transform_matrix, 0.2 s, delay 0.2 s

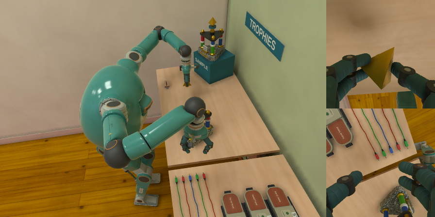R 430 -385 305, 1 1 -100, -97 22 -1, 50, tips 0 -34 146, 12 33 147, -12 33 147. L 389 281 162, 0 0 -100, 2 -100 0, 27, tips 0 22 145, 12 -21 146, -12 -23 146. Base. Camera 420 -960 1056, -13 74 -66, 99 7 -11
right matrix: -0.224 -0.975 0.008 0.430 -0.975 0.224 0.007 -0.385 -0.009 -0.006 -1.000 0.305; gripper: 0.050; thumb: 0.000 -0.034 0.146; index: 0.012 0.033 0.147; middle: -0.012 0.033 0.147
left matrix: 1.000 0.016 -0.001 0.389 0.016 -1.000 0.001 0.281 -0.001 -0.001 -1.000 0.162; gripper: 0.027; thumb: 0.000 0.022 0.145; index: 0.012 -0.021 0.146; middle: -0.012 -0.023 0.146
base: 0.000 0.000 0.000

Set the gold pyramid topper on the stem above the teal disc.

right matrix: -0.223 -0.975 0.009 0.430 -0.975 0.224 0.008 -0.385 -0.010 -0.007 -1.000 0.305; thumb: 0.000 -0.035 0.146
left matrix: 0.979 0.202 -0.006 0.396 0.202 -0.979 -0.001 0.198 -0.006 0.000 -1.000 0.218; gripper: 0.012; thumb: 0.000 0.013 0.142; index: 0.012 -0.014 0.144; middle: -0.012 -0.015 0.144
